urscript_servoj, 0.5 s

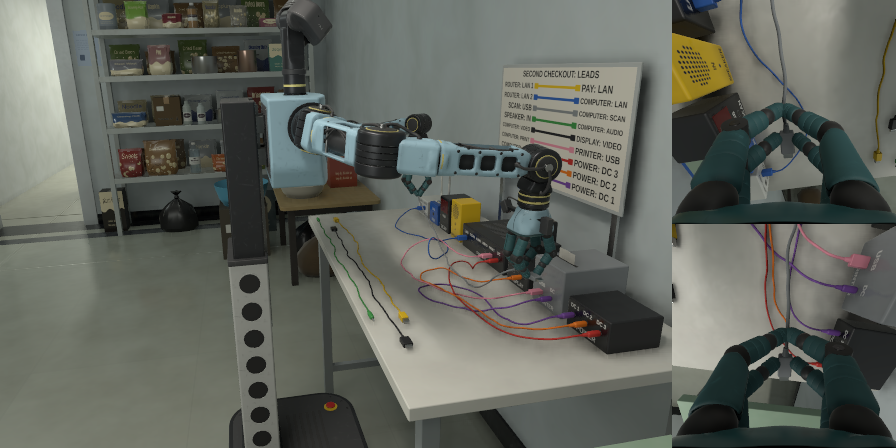R joints 76 79 -81 75 91 -85 -14, 449 -539 151, -1 4 -100, 99 17 0, 0, tips 18 -2 130, 19 8 130, -19 14 129, -19 -12 129. L joints 60 43 -60 104 72 -100 42, 466 172 154, -1 -4 -100, -98 20 0, 0, tips 18 3 131, 19 -6 132, -19 -9 130, -19 17 130. Torso joints 770. Base. Camera -111 -1458 560, 17 94 -29, 98 -19 -3
servoj([1.3286, 1.3756, -1.4195, 1.3124, 1.5903, -1.4886, -0.2379]) # right
rq_move(255) # right
set_thumb([0.018, -0.002, 0.130]) # right
set_index([0.019, 0.008, 0.130]) # right
set_middle([-0.019, 0.014, 0.129]) # right
set_ring([-0.019, -0.012, 0.129]) # right
servoj([1.0412, 0.7552, -1.0551, 1.8145, 1.2630, -1.7518, 0.7284]) # left
rq_move(255) # left
set_thumb([0.018, 0.003, 0.131]) # left
set_index([0.019, -0.006, 0.132]) # left
set_middle([-0.019, -0.009, 0.130]) # left
set_ring([-0.019, 0.017, 0.130]) # left
set_torso([0.770])
set_base([0.000, 0.000, 0.0000])

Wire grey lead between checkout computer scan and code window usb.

servoj([1.2465, 1.2556, -1.4310, 1.5446, 1.5203, -1.3961, 0.0127]) # right
set_thumb([0.019, 0.027, 0.108]) # right
set_index([0.019, -0.034, 0.095]) # right
set_middle([-0.019, -0.026, 0.099]) # right
set_ring([-0.019, 0.027, 0.099]) # right
servoj([1.0253, 0.7600, -1.0969, 1.7931, 1.2448, -1.7014, 0.4106]) # left
set_thumb([0.018, -0.028, 0.107]) # left
set_index([0.019, 0.039, 0.091]) # left
set_middle([-0.019, 0.031, 0.096]) # left
set_ring([-0.019, -0.025, 0.100]) # left
set_base([0.000, 0.000, 0.0003])
